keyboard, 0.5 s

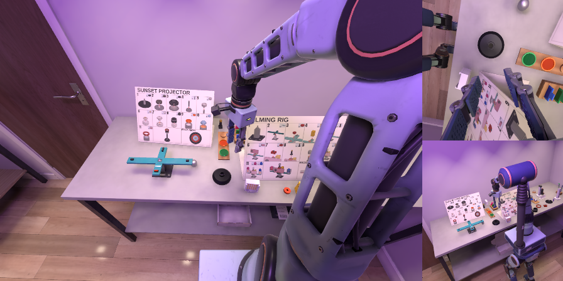R 90 471 445, -1 100 1, -47 -1 89, 43. Base. Head 0 46. Camera 695, 0 72 70, 100 0 0

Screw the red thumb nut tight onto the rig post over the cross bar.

> d137 f8 s14 e22
